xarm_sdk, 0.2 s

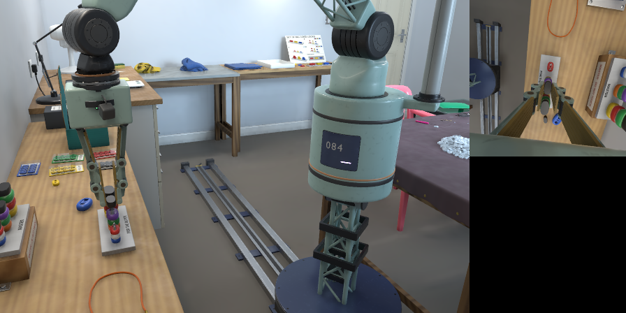R 816 -271 100, -1 -1 -100, 82 -57 0, 20. Base. Camera 1313 403 485, -77 -53 -35, -57 82 0
arm.set_servo_cartesian([815.7, -270.9, 100.1, 180.0, 0.7, 55.1])
arm.set_gripper_position(99)
base.move(0.0, 0.0, 0.0)

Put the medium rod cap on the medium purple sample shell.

arm.set_servo_cartesian([815.2, -272.3, 98.1, 179.8, 0.1, 55.0])
arm.set_gripper_position(56)
base.move(0.0, -0.1, 0.0)
